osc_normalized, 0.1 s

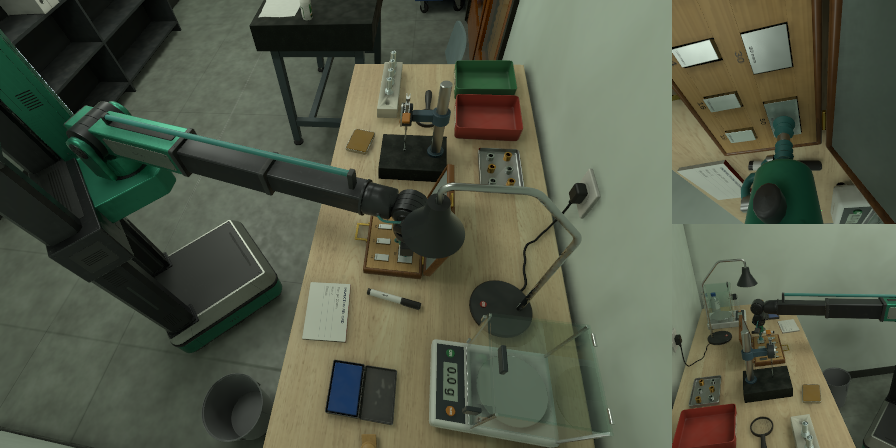R 545 -798 35, 0 0 -100, 74 -67 0, 0. Camera 201 -1124 867, 25 51 -82, 81 -57 -10

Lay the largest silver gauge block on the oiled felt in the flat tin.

[0.000, 0.000, -0.013, 0.000, 0.000, 0.000, 1.00]
